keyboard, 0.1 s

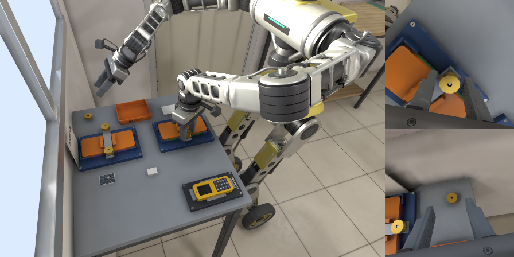R -297 526 685, -66 71 -26, -37 0 93, 45. L 16 594 552, 0 100 0, -59 0 -81, 38. Base. Camera 650, 4 72 69, 100 -6 0

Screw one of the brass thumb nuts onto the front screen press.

L> r2 q9
